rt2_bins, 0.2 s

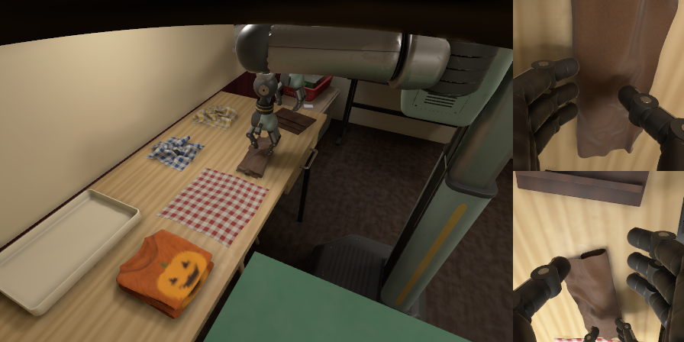R 499 -163 922, 9 -1 -100, -100 3 -9, 50, tips 0 -34 145, 23 33 147, 0 33 147, -23 33 147. L 512 49 846, 2 0 -100, 100 9 2, 34, tips 0 27 145, 23 -25 146, 0 -25 146, -23 -25 147. Base. Camera 173 842 1446, 32 -70 -64, -91 -42 1

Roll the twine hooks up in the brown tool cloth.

0 128 128 128 128 128 128 153 128 128 128 128 128 128 128 128 128 128 128 128 127 129 127 128 129 129 179 128 129 128 128 127 128 128 126 128 128 127 128 128 128 128
